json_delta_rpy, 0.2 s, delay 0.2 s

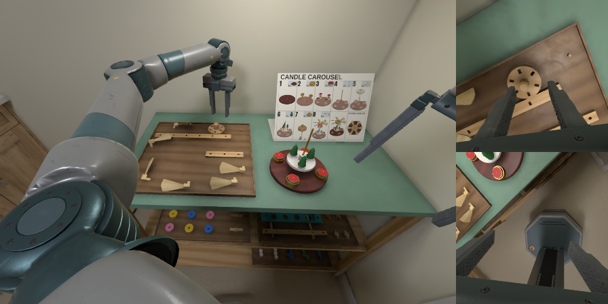R 453 -44 310, -10 25 -96, -20 -95 -22, 128. L 667 562 115, 0 0 -100, 33 -94 0, 55. Base. Head 40 43. Camera 119 55 565, 56 47 -68, 64 -77 0

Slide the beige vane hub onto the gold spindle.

{"left": {"position": {"x": -1.5, "y": 0.9, "z": -1.0}, "rotation": {"roll": -0.2, "pitch": 0.3, "yaw": 0.4}}}
